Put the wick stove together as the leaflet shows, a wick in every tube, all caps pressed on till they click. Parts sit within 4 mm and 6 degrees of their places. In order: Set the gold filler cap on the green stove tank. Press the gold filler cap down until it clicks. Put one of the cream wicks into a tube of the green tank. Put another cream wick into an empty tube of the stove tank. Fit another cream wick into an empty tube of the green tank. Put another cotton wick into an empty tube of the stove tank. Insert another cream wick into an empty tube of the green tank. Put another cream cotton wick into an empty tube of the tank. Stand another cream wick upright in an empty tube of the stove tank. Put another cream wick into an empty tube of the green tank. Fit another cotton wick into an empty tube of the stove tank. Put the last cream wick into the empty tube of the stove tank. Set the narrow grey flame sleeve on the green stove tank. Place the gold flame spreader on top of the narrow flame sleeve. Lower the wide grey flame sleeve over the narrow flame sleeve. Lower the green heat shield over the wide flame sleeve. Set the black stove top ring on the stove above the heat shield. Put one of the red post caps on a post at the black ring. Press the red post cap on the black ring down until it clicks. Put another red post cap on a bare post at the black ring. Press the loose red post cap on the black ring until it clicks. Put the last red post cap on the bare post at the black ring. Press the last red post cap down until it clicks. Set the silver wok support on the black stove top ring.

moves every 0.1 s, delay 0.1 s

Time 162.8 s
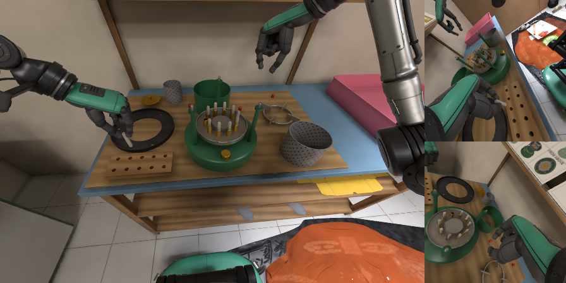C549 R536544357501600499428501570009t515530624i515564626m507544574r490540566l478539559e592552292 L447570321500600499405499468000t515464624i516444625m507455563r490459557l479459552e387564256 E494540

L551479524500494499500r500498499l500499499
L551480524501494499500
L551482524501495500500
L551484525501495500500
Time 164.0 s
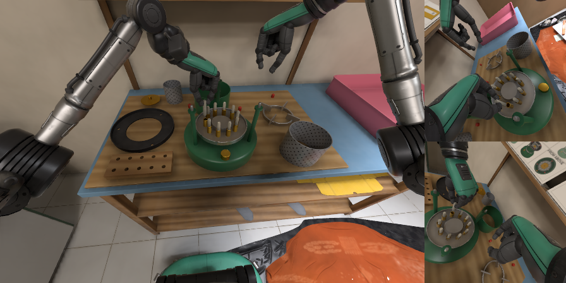C549 R536544357501600499428501570009t515530624i515564626m507544574r490540566l478539559e592552292 L494564344499600499412499452000t515464624i516444625m507455563r490457556l478458551e420558286 E494540

hold
hold
hold
hold
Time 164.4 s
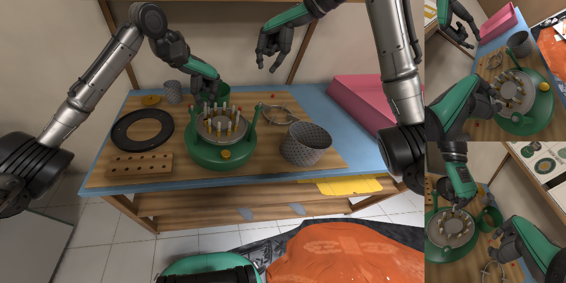C549 R536544357501600499428501570009t515530624i515564626m507544574r490540566l478539559e592552292 L494565344500600499412499452000t515464624i516444625m507455563r490457556l478458551e420558285 E494540

hold
L501503500499500499500
L502505500498500499500
L502507500
L502507500
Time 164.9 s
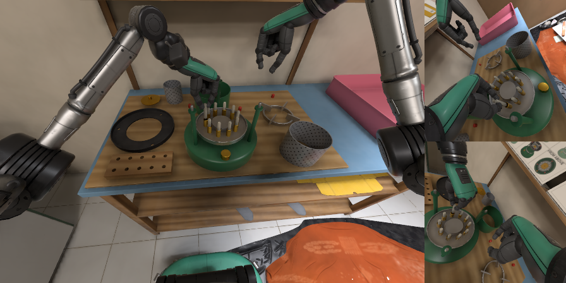C549 R536544357501600499428501570009t515530624i515564626m507544574r490540566l478539559e592552292 L495566344501600498412500452000t515464624i516444625m507455563r490457556l478458551e420559285 E494540

L501509501
L501511501
L501513501
L501513500
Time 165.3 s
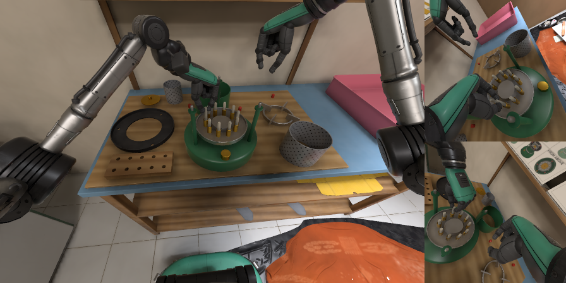C549 R536544357501600499428501570009t515530624i515564626m507544574r490540566l478539559e592552292 L495570344501600498412500452000t515464624i516444625m507455563r490457556l478458551e420561284 E494540

L500510501
L500506501
L501504501
hold
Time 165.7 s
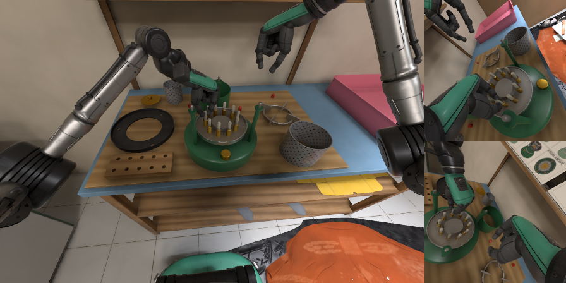C549 R536544357501600499428501570009t515530624i515564626m507544574r490540566l478539559e592552292 L495573344501600498412500452000t515464624i516444625m507455563r490457556l478458551e419563283 E494540

hold
hold
Lt501493498i501506498
Lt500498499i500502499
Lt500501500i500499500
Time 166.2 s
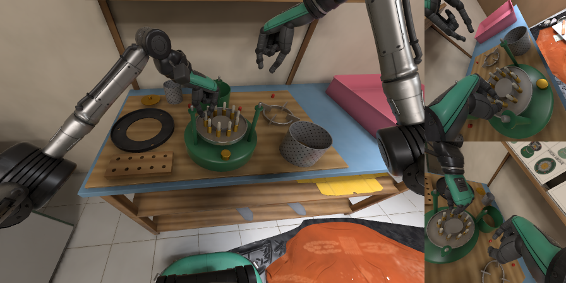C549 R536544357501600499428501570009t515530624i515564626m507544574r490540566l478539559e592552292 L495574344501600498412500452000t515464624i516444625m507455563r490457556l478458551e419563283 E494540

Lt500502500i500499500
Lt500502500i500498500
Lt500502500i500498500
Lt500504500i499495500m500500502r500501501l500501501
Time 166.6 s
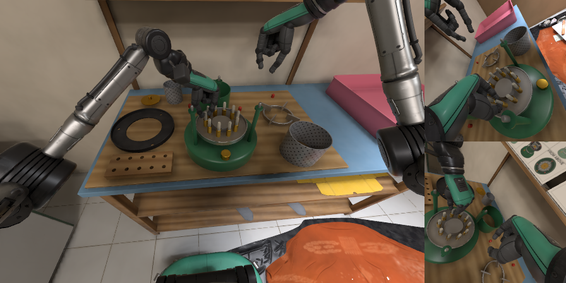C549 R536544357501600499428501570009t515530624i515564626m507544574r490540566l478539559e592552292 L495574344501600498412500452004t515467624i516442625m507455563r490457556l478458551e419563283 E494540

Lt500503500i499495500m500499504r500501502
Lm500501504r500502506l501502505
Lm500502507r500501504l500501504
Li500499500m500501504r500503504l501501506
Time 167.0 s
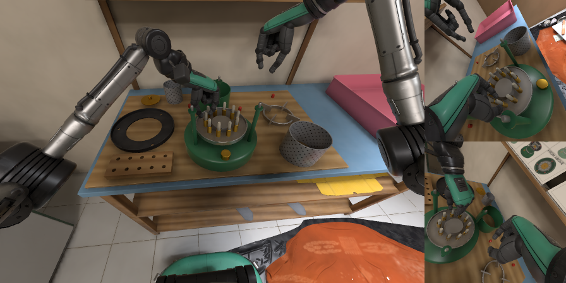C549 R536544357501600499428501570009t515530624i515564626m507544574r490540566l478539559e592552292 L495574344501600498412500452009t515470624i515437625m507456568r490459560l478460555e419563283 E494540

L501494501m499499504r500501505
L501486501m499500502l501501503
L501473501m500500502r500499503
L500464501m500500502l500500501
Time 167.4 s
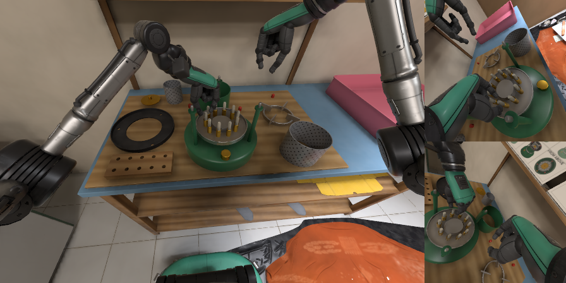C549 R536544357501600499428501570009t515530624i515564626m507544574r490540566l478539559e592552292 L495568344501600498412500452009t515470624i515436625m506456572r490460565l479461559e420560285 E494540

L500456501m500500502
L501455500
L501463500
L501474501
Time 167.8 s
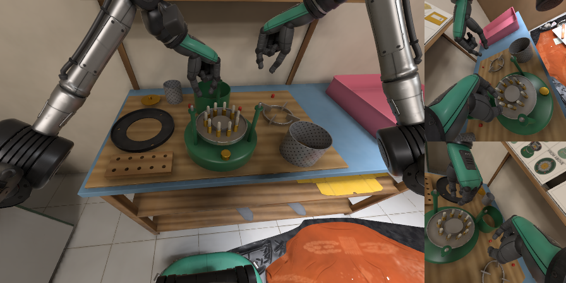C549 R536544357501600499428501570009t515530624i515564626m507544574r490540566l478539559e592552292 L494551343501600498412500452009t515470624i515436625m506456574r490460566l479461559e423551289 E494540

L501487501
hold
L501501501
hold
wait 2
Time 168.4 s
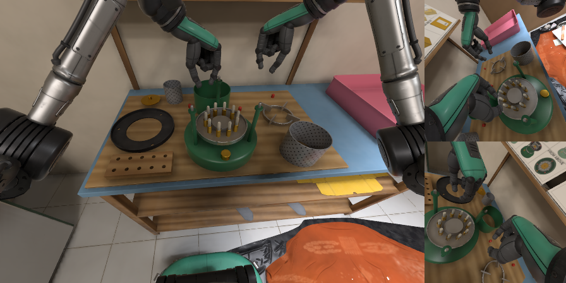C549 R536544357501600499428501570009t515530624i515564626m507544574r490540566l478539559e592552292 L494548344501600498412500452009t515470624i515436625m506456574r490460566l479461559e423549289 E494540

B500500499
B500502492
B499505479
B498508463
B497511449
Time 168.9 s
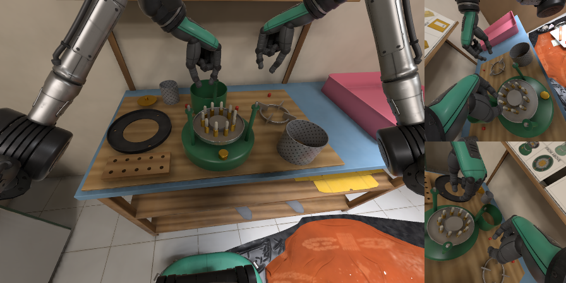C549 R536545357501600499428501570009t515530624i515564626m507544574r490540566l478539559e592552292 L494548344501600498412500452009t515470624i515436625m506456574r490460566l479461559e423549289 E494540

B497514437
B497516428
B496518423
B496518421
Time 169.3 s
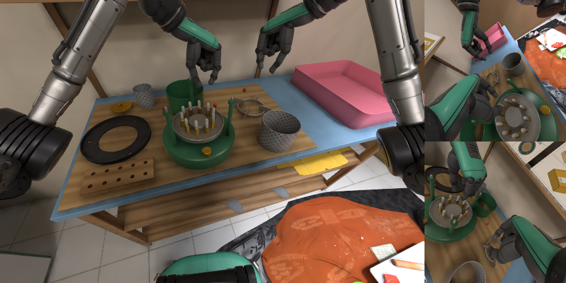C549 R536544357501600499428501570009t515530624i515564626m507544574r490540566l478539559e592552292 L494548344501600498412500452009t515470624i515436625m506456574r490460566l479461559e423549289 E494540

B496518423
B497516428
B497514437
B498511448
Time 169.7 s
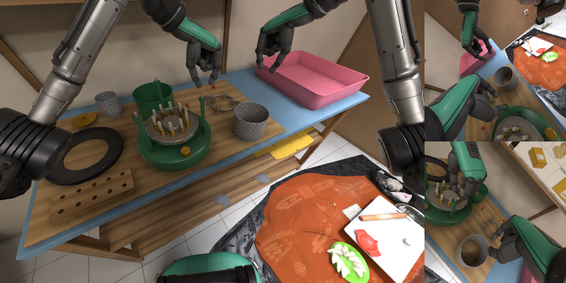C549 R536544357501600499428501570009t515530624i515564626m507544574r490540566l478539559e592552292 L494548344501600498412500452009t515470624i515436625m506456574r490460566l479461559e423549289 E494540

B498508462
B499505478
hold
hold
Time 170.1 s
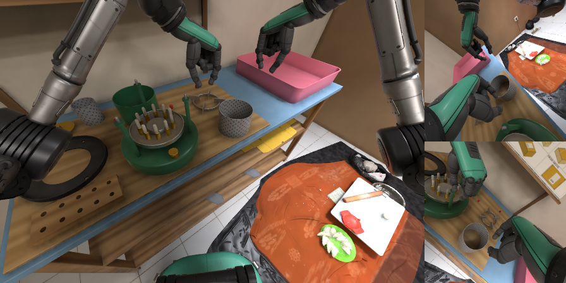C549 R536544357500600499428501570009t515530624i515564626m507544574r490540566l478539559e592552292 L494548344501600498412499452009t515470624i515436625m506456574r490460566l479461559e423549290 E494540

hold
hold
hold
hold
L496494498500499500500t500506500i499495500
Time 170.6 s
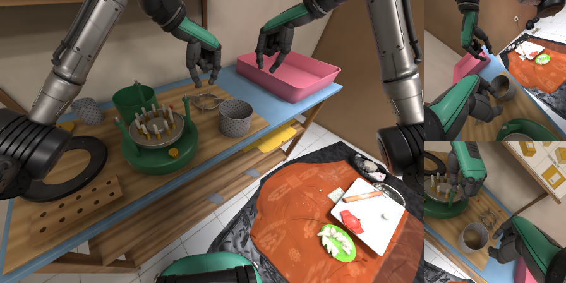C549 R536544357501600499428501570009t515530624i515564626m507544574r490540566l478539559e592552292 L494548344501600498412500452009t515470624i515436625m506456574r490460566l479461559e423549289 E494540

L488490494500498500500t500511500i499489500
L473492486500494500500t501516500i500485500
L459500478500490500500t500518500i500483500
L450506473500487501500t500518500i500482500
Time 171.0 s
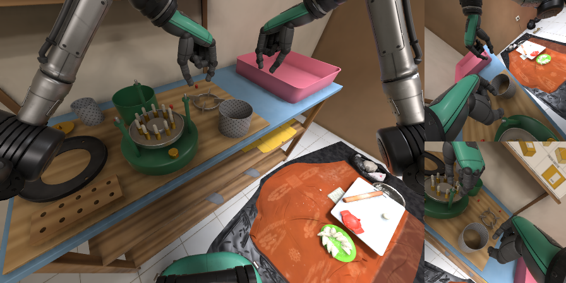C549 R536544357500600499428501570009t515530624i515564626m507544574r490540566l478539559e592552292 L487545340501600498415500447028t515483624i515423626m506456574r490460566l479461559e415551286 E494540

L448508472500486501500t500518500i500482500
L448509472499484501500t500518500i500485500
L448510473499483500500t500515499i500486498
L448512476499483500500t500509499
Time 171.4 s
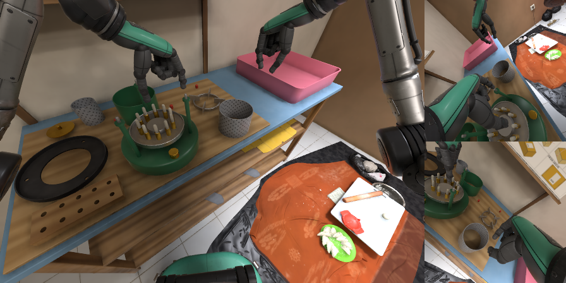C549 R536544357501600499428501570009t515530624i515564626m507544574r490540566l478539559e592552292 L466548328501600499428500431063t515506624i515401626m506456574r490460566l479461559e398557272 E494540

L447515478499482501500t500504499
L447518482499481501500
L447522487499481501500
L448527494499481501500
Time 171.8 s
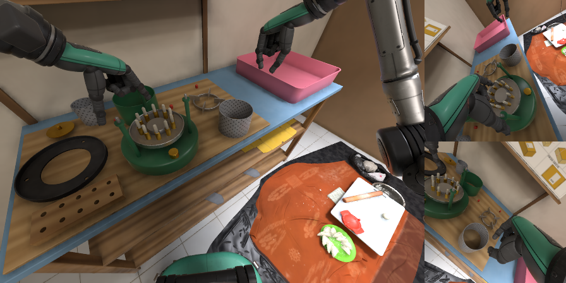C549 R536544357501600499428501570009t515530624i515564626m507544574r490540566l478539559e592552292 L445555320501600499447500415072t515512623i515395624m506456574r490460566l479461559e383559252 E494540

L449530500499480501500
L452533508500480501500
L454534515500480501500
L456531523500480501500
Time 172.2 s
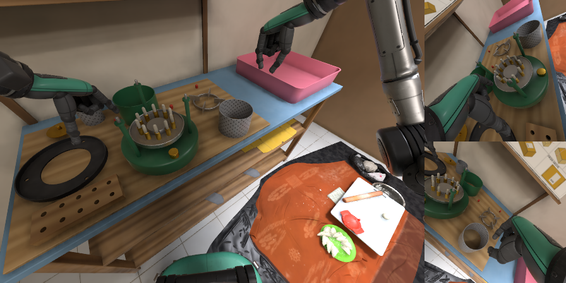C549 R536544357501600499428501570009t515530624i515564626m507544574r490540566l478539559e592552292 L425567321501600499472499404072t515512623i515395624m506456574r490460566l479461559e376557234 E494540

L456527530500480500500
L457521536500480500500
L458516540500480501500
L461510544500481501500
